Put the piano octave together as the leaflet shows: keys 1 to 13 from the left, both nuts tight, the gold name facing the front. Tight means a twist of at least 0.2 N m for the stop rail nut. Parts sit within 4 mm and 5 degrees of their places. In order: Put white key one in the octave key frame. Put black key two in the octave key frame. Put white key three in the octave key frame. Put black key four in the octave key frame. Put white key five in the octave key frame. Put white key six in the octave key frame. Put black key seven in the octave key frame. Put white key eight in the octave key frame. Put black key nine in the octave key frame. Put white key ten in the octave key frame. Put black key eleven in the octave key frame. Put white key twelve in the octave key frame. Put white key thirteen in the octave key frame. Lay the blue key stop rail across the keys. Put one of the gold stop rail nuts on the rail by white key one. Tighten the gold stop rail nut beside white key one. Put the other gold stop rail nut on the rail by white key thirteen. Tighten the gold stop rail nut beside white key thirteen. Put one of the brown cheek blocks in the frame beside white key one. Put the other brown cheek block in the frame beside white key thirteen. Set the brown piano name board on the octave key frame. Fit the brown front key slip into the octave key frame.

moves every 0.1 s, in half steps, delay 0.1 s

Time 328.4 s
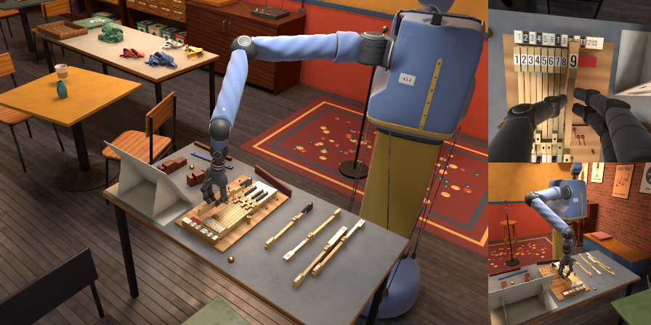C533 R475797626491600499423494564006t500486676i515515677m485515678e508655717

hold
hold
R503494503
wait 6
R503506503
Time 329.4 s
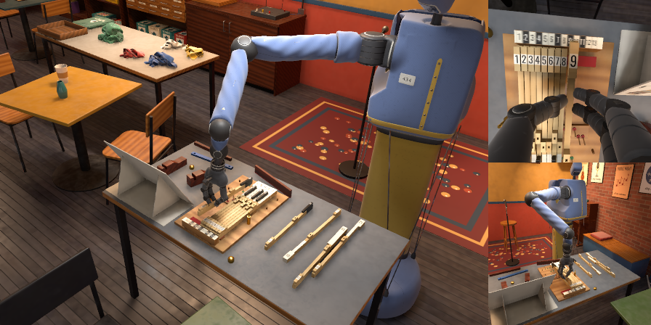C533 R475796626491600499423494564006t500486676i515514677m485515677e508655718

R503514503498498499500
R502514501
R502512501500500500500
R504508501
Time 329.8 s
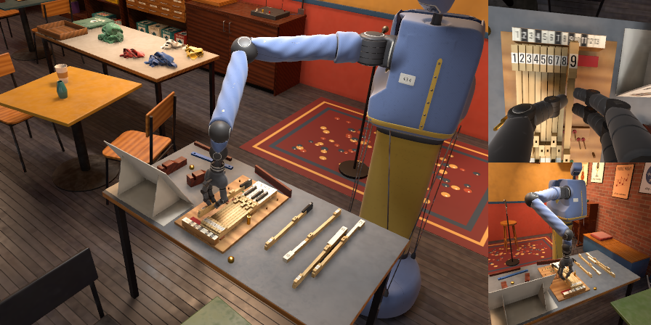C533 R475799626492600498423495563006t500486676i515514677m485515677e508656717

R506504500
R506502500
R503502500e500502484
R502504501
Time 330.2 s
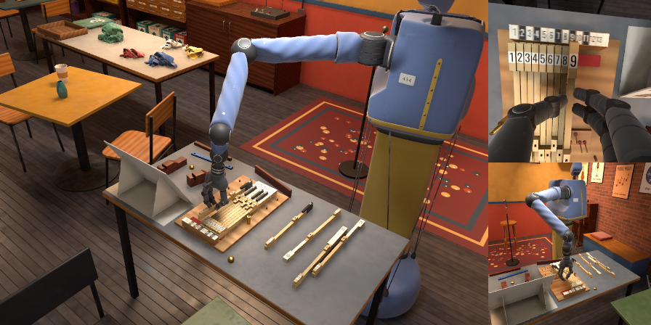C533 R475802626492600499423494563006t500486676i515514677m485515677e508657716

R502506501
R503508503
R503508503
R504506501
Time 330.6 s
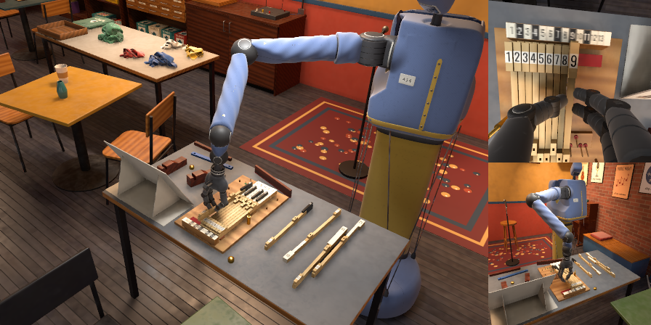C533 R475803626492600499423494564006t500486676i515515677m485514677e508657715

R503504500
R503500500
hold
hold
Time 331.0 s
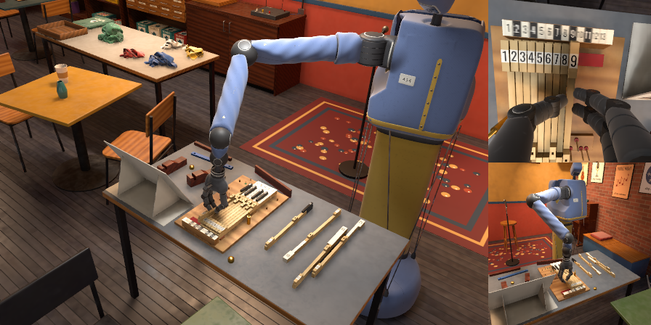C533 R475806626492600499423494564006t500486676i515514677m485514677e508658714

Rt500516493i500486494m500486494
Rt500505498i500495498m500495498
Rt500499500i500501500m500501500
Rt500498500i500502500m500502500
Rt500497500i500503500m500503500
